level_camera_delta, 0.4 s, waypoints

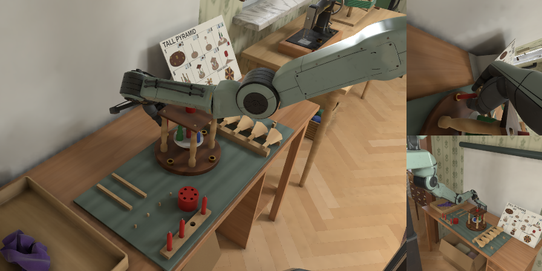R -78 717 970, 42 90 8, -8 -5 100, 12, tips 20 35 148, 21 79 150, 8 52 87, -14 49 78. Base. Camera 821, 5 62 78, 100 -8 0

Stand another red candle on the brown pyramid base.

R496492499500500500501t500500500i500500500m500500502r500500501 B500500500
